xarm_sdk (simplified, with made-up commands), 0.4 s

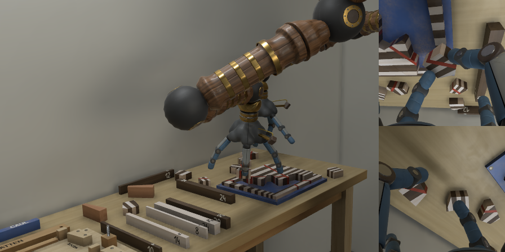R 719 -127 93, -1 -1 -100, -16 99 -1, 63, tips 0 -41 179, 146 0 158, 0 41 179, -140 0 162. L 479 198 97, 19 -8 -98, -70 69 -19, 36, tips 0 26 178, 117 0 176, -1 -29 179, -116 0 177. Base. Camera -682 1307 590, 78 -59 -21, -61 -79 -4
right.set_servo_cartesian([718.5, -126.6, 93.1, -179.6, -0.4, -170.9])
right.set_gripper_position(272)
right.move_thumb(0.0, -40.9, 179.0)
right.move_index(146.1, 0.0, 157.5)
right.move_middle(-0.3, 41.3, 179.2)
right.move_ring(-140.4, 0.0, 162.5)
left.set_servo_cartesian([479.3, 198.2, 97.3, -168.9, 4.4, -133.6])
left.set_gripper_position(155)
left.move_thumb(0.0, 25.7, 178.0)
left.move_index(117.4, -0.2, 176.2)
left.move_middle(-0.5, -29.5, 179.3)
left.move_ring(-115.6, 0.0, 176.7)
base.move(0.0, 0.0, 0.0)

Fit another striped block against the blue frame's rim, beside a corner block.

right.set_servo_cartesian([734.8, -137.3, 71.9, -180.0, 0.0, -174.6])
right.set_gripper_position(273)
right.move_thumb(0.0, -41.3, 179.0)
right.move_index(145.8, 0.0, 157.4)
right.move_middle(-0.4, 41.3, 179.3)
right.move_ring(-142.8, 0.0, 160.0)
left.set_servo_cartesian([438.1, 82.7, 97.5, -168.6, 3.7, -160.1])
left.set_gripper_position(91)
left.move_thumb(0.0, 13.8, 172.3)
left.move_index(115.7, -0.2, 176.8)
left.move_middle(0.6, -6.4, 167.3)
left.move_ring(-115.3, 0.0, 177.0)
base.move(0.0, 0.1, 0.0)
